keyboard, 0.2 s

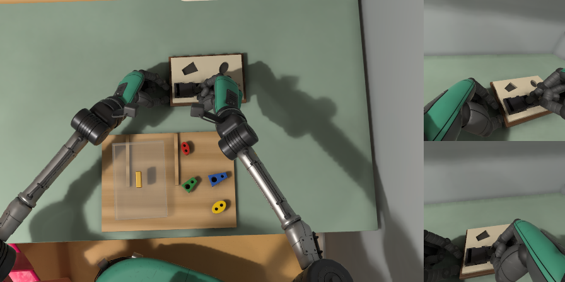R -27 1318 379, -56 79 24, 38 -1 92, 0, tips 21 45 80, 17 47 124, 6 44 74, -10 40 66, -22 39 60. L -109 1335 378, 68 73 3, 4 0 -100, 5, tips 15 -32 124, 15 -61 126, 7 -44 74, -10 -40 66, -22 -39 60. Base. Camera 1352, 0 98 19, 100 0 0

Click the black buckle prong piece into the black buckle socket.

R> a8 f2 s1 L> d3 f1
